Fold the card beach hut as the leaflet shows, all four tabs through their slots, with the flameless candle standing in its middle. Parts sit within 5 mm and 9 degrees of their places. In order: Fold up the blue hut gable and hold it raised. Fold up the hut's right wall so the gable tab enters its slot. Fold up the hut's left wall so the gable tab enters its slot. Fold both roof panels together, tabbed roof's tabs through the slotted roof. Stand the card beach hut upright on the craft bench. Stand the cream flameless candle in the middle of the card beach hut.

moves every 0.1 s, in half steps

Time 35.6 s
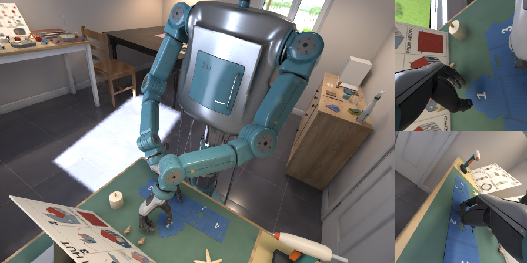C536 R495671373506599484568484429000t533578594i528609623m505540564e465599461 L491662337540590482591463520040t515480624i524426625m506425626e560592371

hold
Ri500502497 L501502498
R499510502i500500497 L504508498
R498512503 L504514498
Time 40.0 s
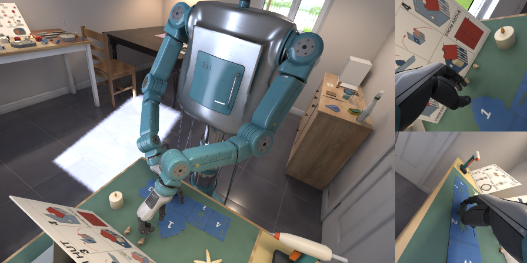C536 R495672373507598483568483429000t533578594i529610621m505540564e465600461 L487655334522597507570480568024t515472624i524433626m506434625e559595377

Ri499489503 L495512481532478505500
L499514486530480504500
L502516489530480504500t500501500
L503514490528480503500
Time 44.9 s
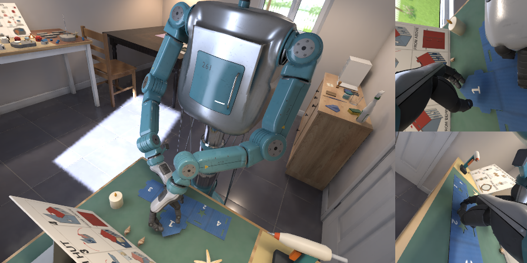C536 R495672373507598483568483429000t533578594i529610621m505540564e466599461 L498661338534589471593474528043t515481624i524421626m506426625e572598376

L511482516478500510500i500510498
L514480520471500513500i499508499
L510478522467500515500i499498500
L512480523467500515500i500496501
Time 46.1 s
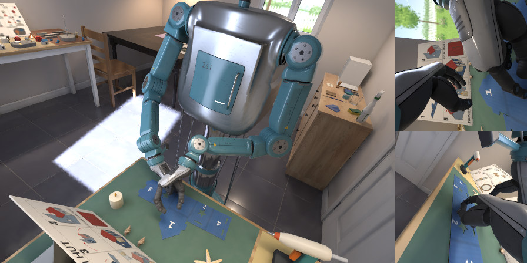C536 R495672373507598483568483429000t533578594i529610621m505540564e466599461 L498650345518577439593506535034t515478624i524430626m506429625e585605389

L483502478524482503500t500496500i500505500m500505500
L482504475529480506500t500497500m500504500
Ri497488503 L482504475531478507500t500497500
L482506475532478505500t500495499i500503499m500502499e463488473
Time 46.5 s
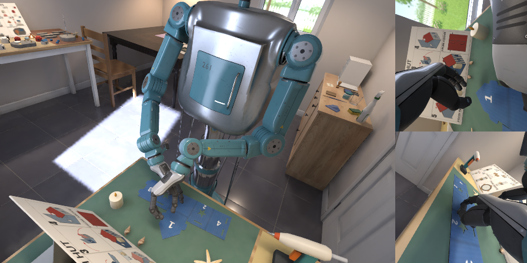C536 R495672373507598483568483429000t533578594i529610621m505540564e466599461 L495652341522589459587501550026t515474624i524433626m506433625e577603388

L483506474532478505500t500499500i500500499m500500501e465482461
L484506472530478504500t500497500i500502500m500502500e466482468
L486506473530476504500t501492498i499504499m500504499e464484478
L485506475531476507500t500499500i500499500m500501499e462482482
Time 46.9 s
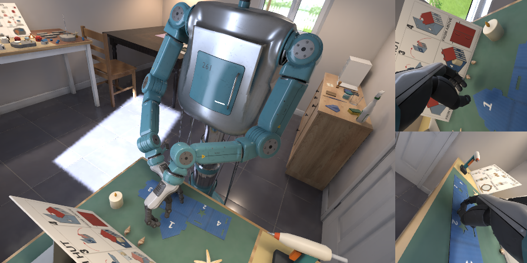C536 R495672373507598483569483429000t533578594i528610621m505540564e465600461 L491653337524596485577491563017t516469623i523437625m506436624e569600381

L483506474531478507500t499503501m500498501e462480482
Ri498489504 L483506474531478507500m500497501
L487508476530478504500i500499501
L490510478530478504500t500501500
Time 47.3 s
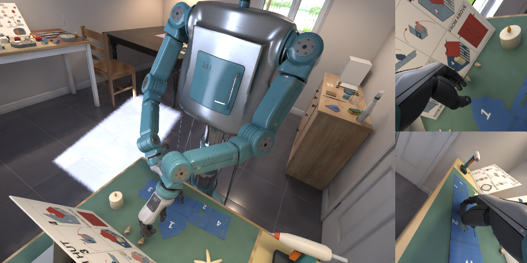C536 R495672373507598483569483429000t533578594i528610622m505540564e465600461 L488655333521597511567478571025t515473625i524433625m506433625e561595377

L494512483531478507500
Ri498489503 L501514487531478507500
L503516488530478504500
L502516489528480503500
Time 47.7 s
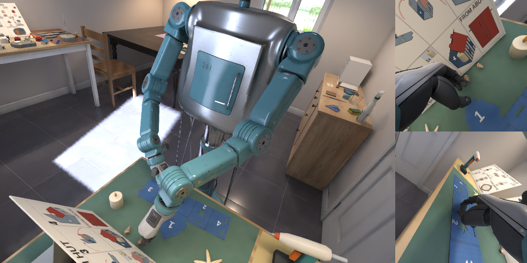C536 R495672373507598483569483429000t533578594i528610621m505540564e465600461 L488658331513593536556463574025t515473624i524434626m506433625e555590372

Ri499489503 L502512492523484504500
L501508494517488503500
L500506496509492501500
L499502497
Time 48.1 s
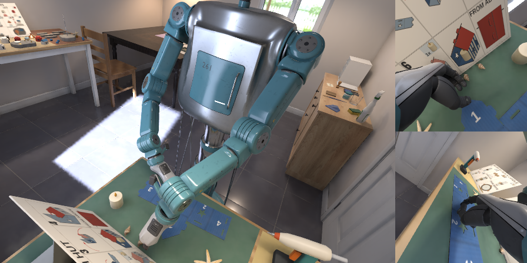C536 R495672373507598483568483429000t533578594i529610621m505540564e465600461 L488659330508588546551456574025t515473624i524434626m506433625e552586369

L500502500500500500500
hold
L501500498500502500500t500502500i500497500m500497500
L502500501497508498500t500507500i500492500m500492500
R494516506 L501500503492514498500t500507500
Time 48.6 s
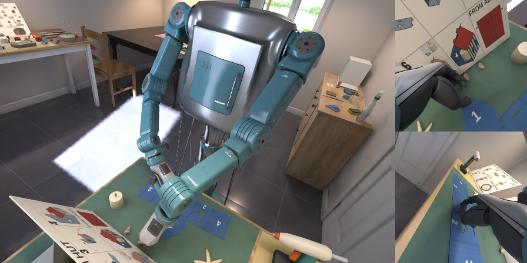C536 R495672373507598483568483429000t533578594i529610621m505540564e465600461 L488659330510589545553457573030t515476624i524430626m506430625e552586369

L503502507489522496500
L502502508485528493500
R492516505i498489504 L504502509484532492500
R492518505 L504502509484532492500
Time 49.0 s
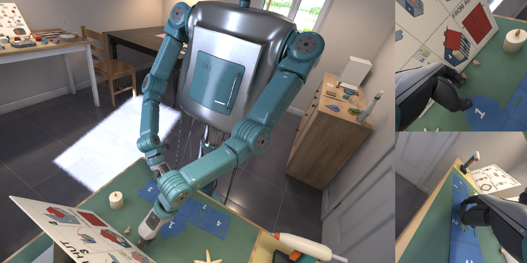C536 R495672373507598483568483429000t533578594i529610621m505540564e465600461 L489659332521592533565462566040t515480624i524426626m506425625e553588371

L504502509484532492500
R495518504 L504502509484532492500
L505502510484532492500
R494520506 L505502510484532492500
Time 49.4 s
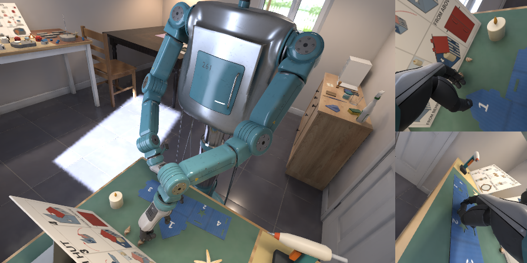C536 R495672373507598483568482429000t533578594i529611621m505540564e466600461 L491659333532594514577466554040t515480624i524426626m506425625e556591373

L504502512485532493500
L505502510485532493500
R494520506 L507504509485530493500
R494522506 L505506508485526493500
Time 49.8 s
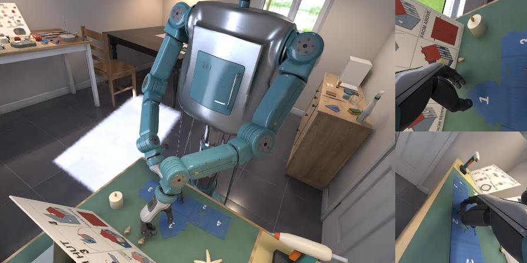C536 R495672373508598482568482429000t533578594i529611621m505540564e466600461 L492660335537593498585467540040t515480624i524426626m506425625e560593374

L506514506490518497500
R492522505 L507522504495510497500
L503518502
Ri497487504 L500508500500502500500
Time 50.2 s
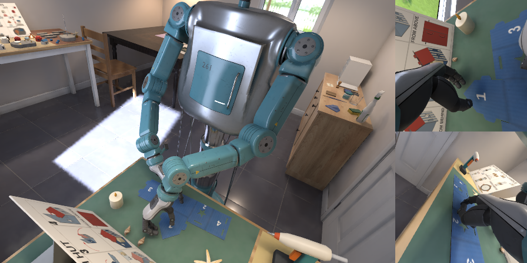C536 R495672373508598482568481429000t533578594i529612621m505540564e466600461 L494663336539591487589467532040t515480624i524426626m506425625e561595375

Ri497485504
Ri497486504
Ri497485504
Ri497485504 L501508498
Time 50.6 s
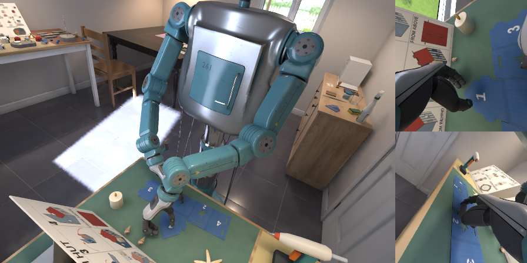C536 R495672373508598482568481429000t533578594i529612621m505540564e466600461 L494663336539591487589467532040t515480624i524426626m506425625e561595375

Ri497484504 L503514499
L503516499500498500500
L503514499
L506512501
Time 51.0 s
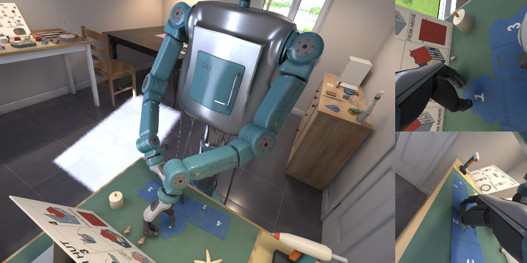C536 R495672373508598482568481429000t533578594i529611620m505540564e466600461 L494665336538591487589468533039t515480624i523427625m506425625e561595376

Ri497483505 L512512503
L519512504i501498500
L520512505
Ri497482505 L522514506
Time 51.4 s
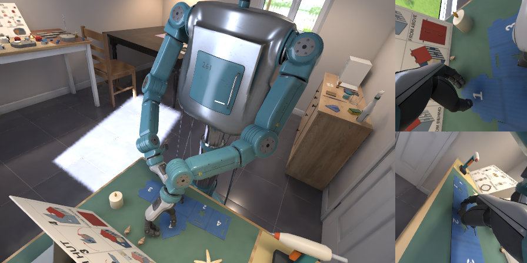C536 R495672373508598482568481429000t533578594i529611620m505540564e466600461 L495665337537592486589469533040t515480624i523425625m506425625e564596376

L520512505
L517512503
Ri497481505
Li501501501
Ri497481506 Li501502501
hold
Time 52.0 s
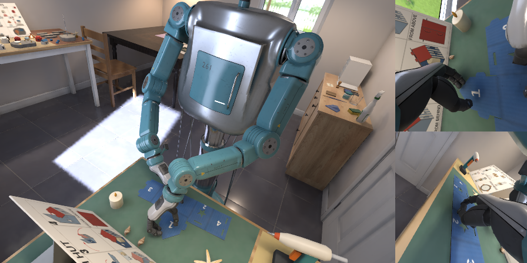C536 R495672373508598482568481429000t533578594i529611621m505540564e466600461 L497665337537592486589469533040t515481624i524425626m506425625e566597376

Ri497480506 L511512502
L511510502i501502500
Ri497481505 L511508502
Ri497482505 L511506502
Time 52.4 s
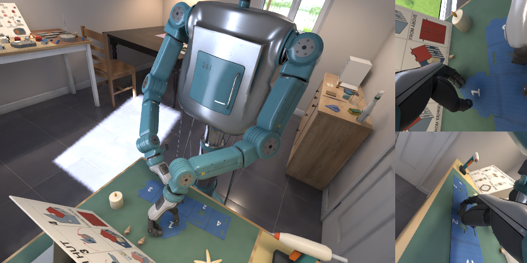C536 R495672373508598482568481429000t533578594i529610622m505540564e466600461 L497665337537592487589469533041t515481624i524424626m506425625e566597376

hold
Ri497482504 Li500504499
Ri497483504 L506506501i500505499
hold
Ri496482504 Li500507499
L505504503499500497500
L505500503498500499500i499508499
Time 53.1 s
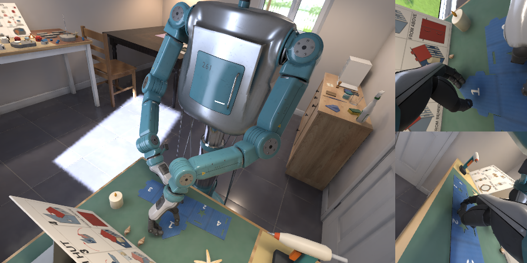C536 R495672373508598482568481429000t533578594i529610621m505540564e466600461 L498665337538592486589468533042t515481624i525422626m506425625e566597377

L507498504496500500500
Ri497481505 L507496504493500500500i499509499
L507496504492500502500i499510499
L507496504492500502500i499511499
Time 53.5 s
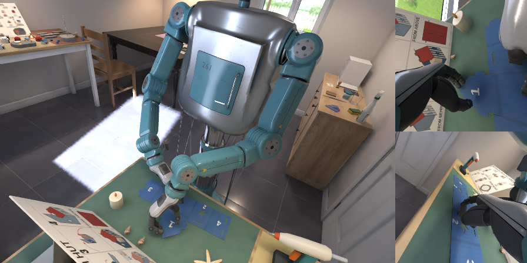C536 R495672373508598482568481429000t533578594i529610621m505540564e466600461 L498663338536592483589471535042t515481624i524422626m506425625e569598378

L509494505489502503500
Ri496481505 L509494508489500503500i499511498
L509494508488500504500i499511498
L509494508489500503500
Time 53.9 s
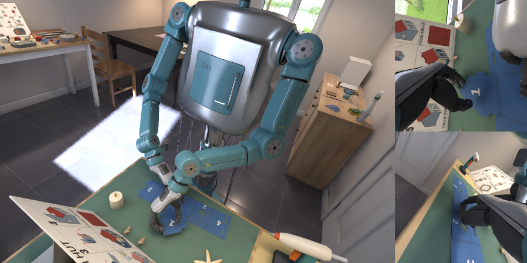C536 R495672373508598482568481429000t533578594i529610621m505540564e466600461 L498661338532591474591479537041t515481624i524424626m506425625e573600380

L509498505493500500500i500512498
Ri496480505
R491522507 L506504501
Li499512497
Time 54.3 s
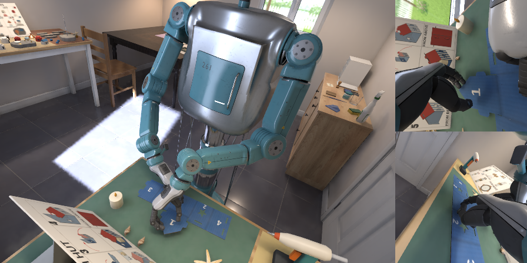C536 R495672373508598482568481429000t533578594i529610621m505540564e466600461 L499660339531591470591482538041t515481624i524424626m506425625e574601381

hold
L509500505495500501500i499512497
L512496512488500504500i499512498
L513492517480500507500
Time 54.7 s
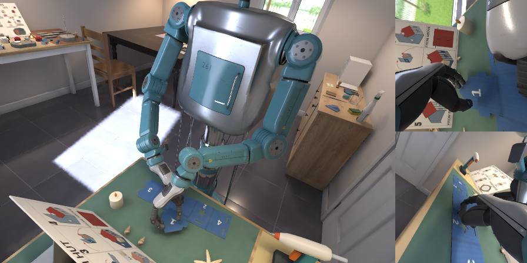C536 R495672373508598482568481430000t533578594i529610621m505540564e466600461 L499659339528590466591486539040t515481624i524426625m506425625e577602383

L515488521476502509500
L516488524473502510500
L518488525472500511500e538510530
L517492526472500511500e535508531
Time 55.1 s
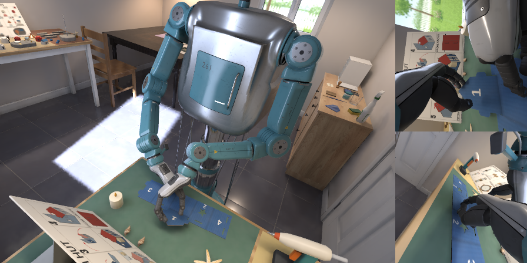C536 R495672373508598482568481430000t533578594i529610621m505540564e466600461 L500655343520583449592502540040t515481624i523426625m506425625e584604389

Ri496480505 L518494525473500510500i500512498e531508530
L515498521480500507500
L511500516486500503500
L494496506
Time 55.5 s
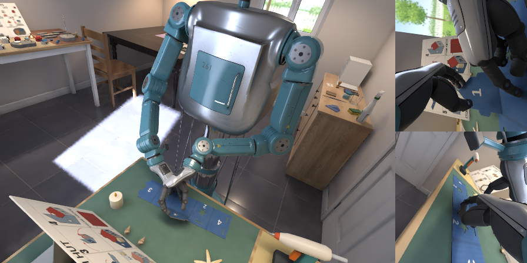C536 R495672373508598482568481429000t533578594i529610621m505540564e466600461 L502652346514575436591515538040t515481624i524426625m506425625e589606394

L479492497504498498500t500497500i500506499m500503500
L475492487513494498500t500495500i500499500m500505500
L478496482519490500500i500493501m500505500
L481500477524486503500t500496500m500505500
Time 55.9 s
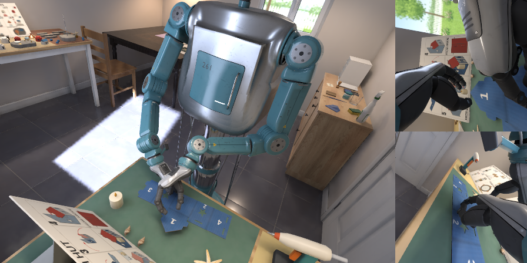C536 R495672373508598482568481429000t533578594i529610621m505540564e466600461 L498651345517580442590512543033t515477624i524429625m506430625e583605393

L482502475530482504500t500498500i500501500m500501500e464492474
L484504472532480505500t501490498i500507499m500504498e464488462
L483504471530480504500t500498500i500504500m500501500e465486465
L483506474530480504500i500503500e465484465
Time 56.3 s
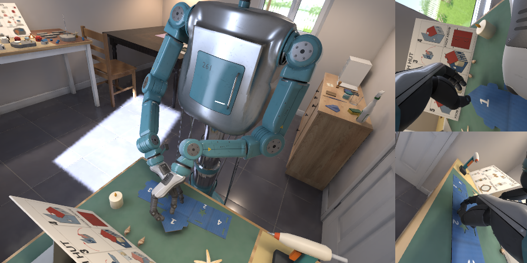C536 R495672373508598482568481429000t533578594i529610621m505540564e466600461 L495652340521591463582504557023t516470624i524432625m506433624e576603387

L483506474532478505500t500494499i500502500m500503500e467480462
L484506472532478505500t500501500i500501500m500501500
L484506472532480505500
L484506472532480505500m500498501
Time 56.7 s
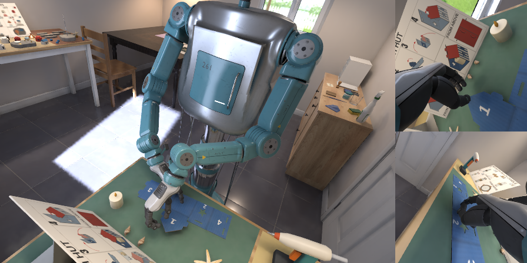C536 R495672373508598482568481429000t533578594i529610621m505540564e466600461 L492653336522597486574493567021t515470624i524433625m506435625e568599380

L484506472532480505500
L488508474530480504500m500499500
L490510478530480504500
L495512481531480507500
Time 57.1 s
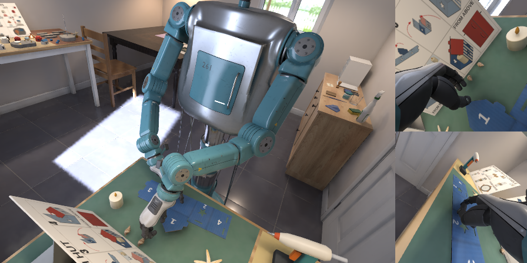C536 R495672373508598482568481429000t533578594i529610621m505540564e466600461 L489655332518597515562477575024t515473624i524433625m506433625e560594376

L499514486531480507500
L503516488530482504500
L502516489528482503500
L501514491524484503500
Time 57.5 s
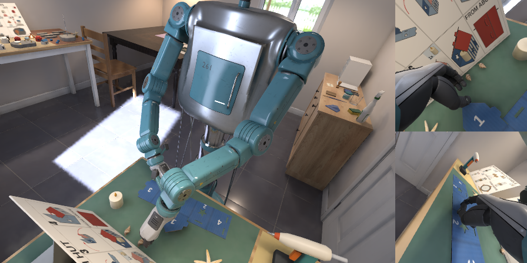C536 R495672373508598482568481429000t533578594i529610621m505540564e466600461 L489658330511592538553462576025t515473624i524433625m506433625e555589371

L501510494517488503500
L500506496508494502500
hold
hold
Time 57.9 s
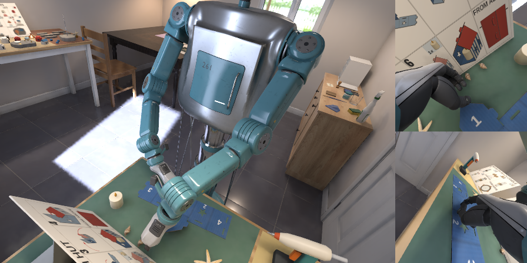C536 R495672373508598482568481429000t533578594i529610621m505540564e466600461 L489659330507589546549457576025t515473624i524433625m506433625e553587369

hold
hold
hold
L499502497
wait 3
L513504505499496495500
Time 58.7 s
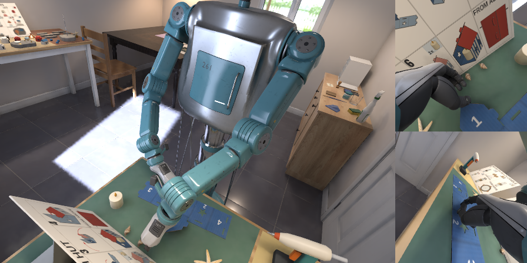C536 R495672373508598482568481429000t533578594i529610621m505540564e466600461 L489659330507589546549457576025t515473624i524433625m506433625e553587369

L527508514497490489500
L531512519495490485500
L527512521493492484500
L523512521493494484500
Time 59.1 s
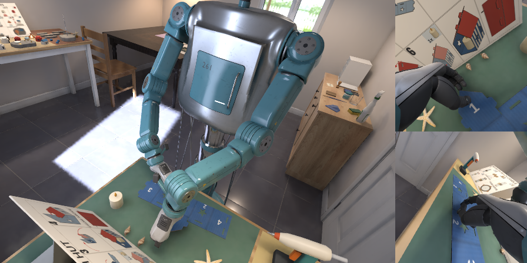C536 R495672373508598482568481429000t533578594i529610621m505540564e466600461 L496661334513590542539456581025t515473624i524433625m506433625e557592373

L519512519496496488500t500498500i500501500m500502500
L512508512498500492500t500496500i500504500m500505500
L507504504
L502500501t500497500i500504500m500505500
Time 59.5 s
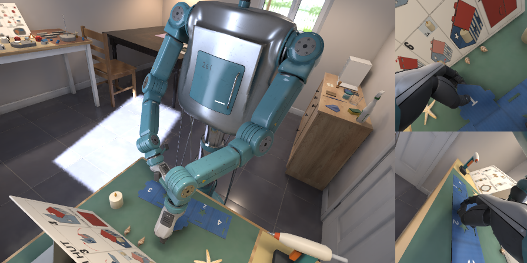C536 R495672373508598482568481429000t533578594i529610621m505540564e466600461 L499662336518590541536456582017t515469624i524436625m506437625e559594375

L502498501t500497500i500504500m500505500
L501496503i500504500m500505500
L501494503501500498500t500497500i500504500m500505500
L501490505504500498500t500497500i500504500m500505500
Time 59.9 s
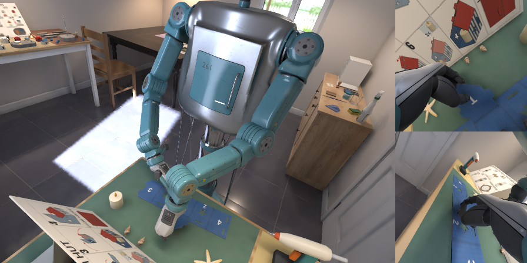C536 R495672373508598482568481429000t533578594i529610621m505540564e466600461 L499661337518589541536455582009t515466624i524441625m506443625e560594376

L502484508t500497500i500504500m500505500
L504482512504500498500t500497500i500504500m500505500
L508480514504500498500t500497500i500504500m500505499
L509480517505500499500t499497500i500505500m500501499e519506495
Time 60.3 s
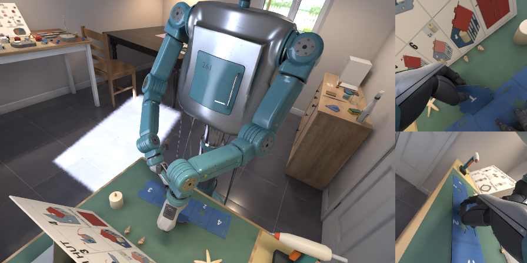C536 R495672373508598482568481430000t533578594i529610621m505540564e466600461 L500656340519588544535452580001t516463624i524446625m506448626e561595377

L509482520505500499500t499496500i500505500e523504488
L508486519504500498500t500492497i499503498m499505497e520502491
L507490516504500498500t502482493i498507496m499511495e513502494
Ri497481505 L504496509t503475488i497511494m499515493e507502497
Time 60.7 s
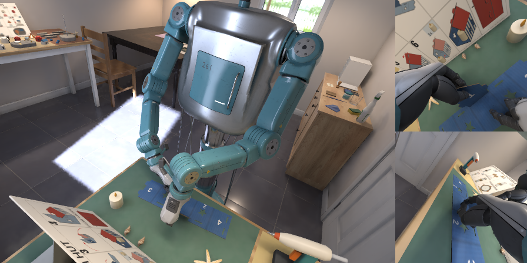C536 R495672373508598482568481429000t533578594i529610621m505540564e466600461 L502653344520587546535450579000t515460624i523448625m506448625e565596375

L501498503
Li497511495
Lm501514492
R491520507
